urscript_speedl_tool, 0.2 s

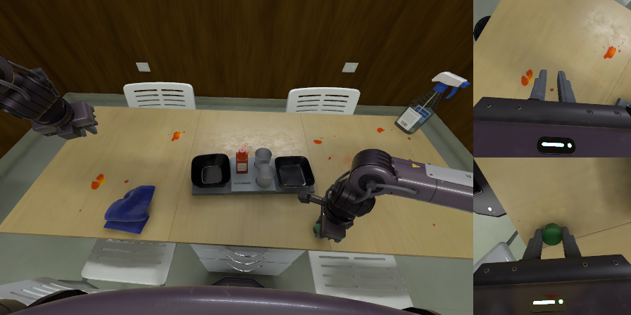R 251 596 192, 0 100 -1, 30 1 95, 30. L -422 391 400, -20 86 46, 93 1 38, 17. Base. Camera 611, 0 79 62, 100 0 0

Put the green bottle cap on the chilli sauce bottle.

speedl(in_tool([0.003, 0.004, -0.064, 0.00, 0.00, 0.00]), a=5) # right
rq_move(255) # right
speedl(in_tool([0.000, 0.000, 0.000, 0.00, 0.00, 0.00]), a=5) # left
rq_move(216) # left
set_base([0.000, 0.000, 0.00])
